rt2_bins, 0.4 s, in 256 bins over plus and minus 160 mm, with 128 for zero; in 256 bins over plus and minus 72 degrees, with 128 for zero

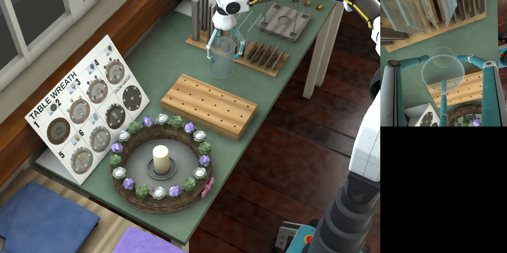R 648 -304 895, 0 0 -100, -69 72 0, 83, tips 0 -49 199, 41 24 199, -40 25 199. Base. Camera -1 936 2229, 33 -52 -78, -85 -53 -1

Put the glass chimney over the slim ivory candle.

0 122 198 163 128 128 115 156 128 128 128 128 128 128 128 128 128 128 128 128
